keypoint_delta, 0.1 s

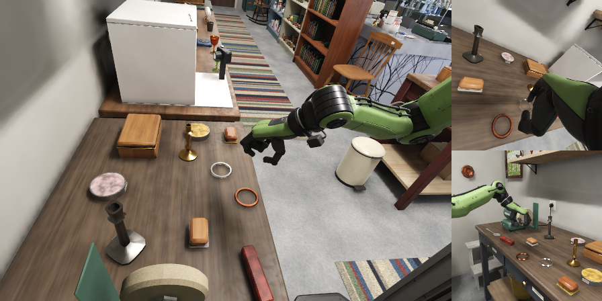R 129 413 467, -4 100 3, -89 -5 45, 11, tips 17 28 106, 17 66 108, 6 43 74, -10 40 66. Camera 1442, 7 64 76, 99 -10 0

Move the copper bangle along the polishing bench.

R509528499506499494506501494t500500500i500500499m500500501r500500501
